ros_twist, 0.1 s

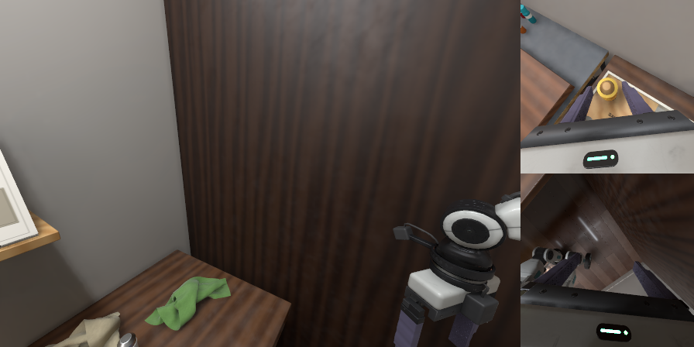R 327 -388 958, 0 0 -100, 0 -100 0, 128. L 15 878 914, 2 58 -82, 100 -4 0, 70. Base. Head -14 14. Camera 161 -23 1356, 94 -24 -25, -25 -97 0

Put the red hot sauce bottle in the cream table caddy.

right_twist: {linear: {x: 0.000, y: 0.000, z: 0.000}, angular: {x: 0.00, y: 0.00, z: 0.00}}
right_gripper: {position: 0.128}
left_twist: {linear: {x: 0.006, y: -0.103, z: 0.087}, angular: {x: -0.05, y: 0.02, z: -0.09}}
left_gripper: {position: 0.070}
cmd_vel: {linear: {x: 0.000, y: 0.000}, angular: {z: 0.00}}
head: {pan: 0.00, tilt: 0.00}
